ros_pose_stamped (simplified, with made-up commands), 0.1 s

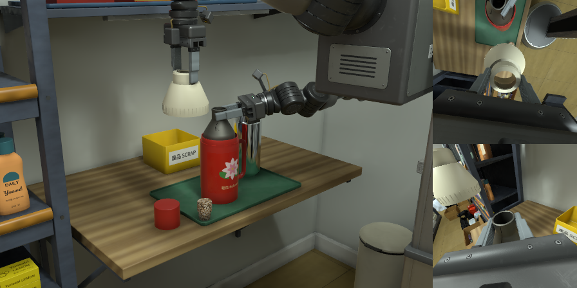R 501 48 256, 59 79 -17, 80 -60 0, 42. L 471 199 387, 1 -1 -100, -99 17 -1, 58. Base. Camera -328 975 588, 63 -70 -32, -74 -67 0
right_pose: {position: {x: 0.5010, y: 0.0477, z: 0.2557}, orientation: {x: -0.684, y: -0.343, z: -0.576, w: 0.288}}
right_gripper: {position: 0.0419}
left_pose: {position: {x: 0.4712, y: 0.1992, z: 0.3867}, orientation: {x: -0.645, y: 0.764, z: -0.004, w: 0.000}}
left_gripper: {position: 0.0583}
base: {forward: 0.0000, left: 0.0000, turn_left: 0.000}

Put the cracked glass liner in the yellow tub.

right_pose: {position: {x: 0.5012, y: 0.0478, z: 0.2575}, orientation: {x: -0.684, y: -0.343, z: -0.576, w: 0.287}}
right_gripper: {position: 0.0342}
left_pose: {position: {x: 0.4713, y: 0.1994, z: 0.3867}, orientation: {x: -0.645, y: 0.764, z: -0.004, w: 0.000}}
left_gripper: {position: 0.0461}
base: {forward: 0.0001, left: 0.0000, turn_left: 0.000}
